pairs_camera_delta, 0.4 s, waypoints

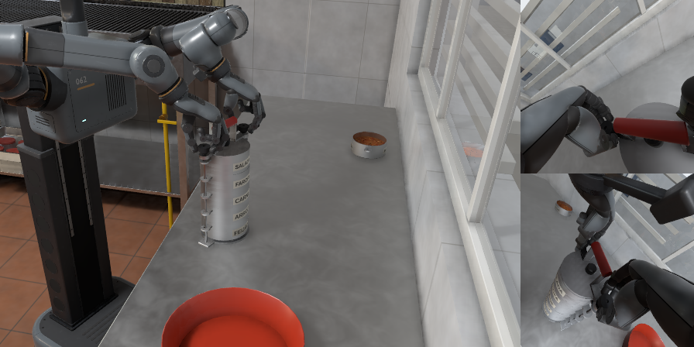R -126 -61 1148, -4 88 48, 99 -4 15, 22, tips 17 28 123, 25 66 124, 6 66 124, -13 41 66. L -42 -116 1256, -3 88 48, -100 0 -8, 21, tips 17 -28 123, 25 -65 124, 6 -66 124, -13 -41 66. Base. Camera 764, 3 -88 -47

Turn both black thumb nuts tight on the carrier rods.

R: position x=+1 y=+0 z=+0 rotation rx=-0.4 ry=+11.1 rz=+6.0 grip=-17 thumb thumb_x=+3 thumb_y=+22 thumb_z=-7 index index_x=-1 index_y=-11 index_z=-4 middle middle_x=+0 middle_y=-9 middle_z=-3 ring ring_x=+0 ring_y=+0 ring_z=-5 | L: position x=+0 y=-1 z=+0 rotation rx=-0.9 ry=+29.2 rz=+15.7 grip=-18 thumb thumb_x=+3 thumb_y=-30 thumb_z=-11 index index_x=-1 index_y=+14 index_z=-5 middle middle_x=+0 middle_y=+16 middle_z=-6 ring ring_x=+0 ring_y=+0 ring_z=-5
